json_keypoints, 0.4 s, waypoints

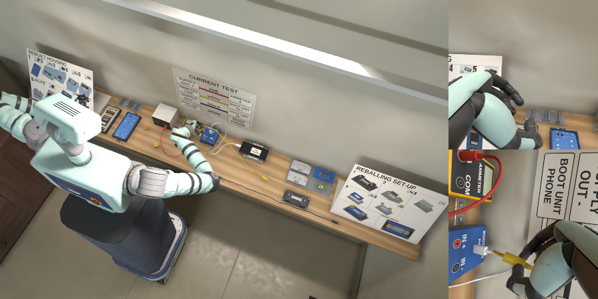R 496 -212 130, 35 -61 -71, 89 45 6, 2, tips 15 27 90, 15 47 92, 5 37 53. L 341 324 263, 39 -57 -72, -86 -51 -6, 14, tips 14 -21 91, 14 -58 92, 5 -36 62. Base. Camera -303 -631 1592, 44 17 -88, 37 -93 1
{"right": {"points": [453.7, -139.1, 216.0, 486.0, -216.8, 129.7, 505.9, -206.7, 131.0], "thumb": [15.1, 27.3, 90.4], "index": [15.4, 46.8, 91.8], "middle": [5.4, 37.4, 52.9]}, "left": {"points": [294.4, 391.7, 349.6, 326.7, 314.8, 261.6, 355.7, 332.3, 263.5], "thumb": [13.9, -20.9, 90.8], "index": [14.2, -58.5, 91.6], "middle": [5.2, -36.4, 62.5]}, "base": [0.0, 0.0, 0.000]}

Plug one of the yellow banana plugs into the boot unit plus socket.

{"right": {"points": [452.7, -131.6, 149.5, 501.9, -217.5, 81.0, 518.6, -206.6, 82.3], "thumb": [16.2, 36.4, 86.2], "index": [17.7, 37.7, 86.8], "middle": [5.4, 37.5, 52.9]}, "left": {"points": [294.5, 391.9, 349.6, 326.8, 314.9, 261.7, 355.8, 332.3, 263.7], "thumb": [14.0, -21.0, 90.8], "index": [14.1, -59.0, 91.5], "middle": [5.2, -36.4, 62.6]}, "base": [-0.1, 0.2, 0.000]}
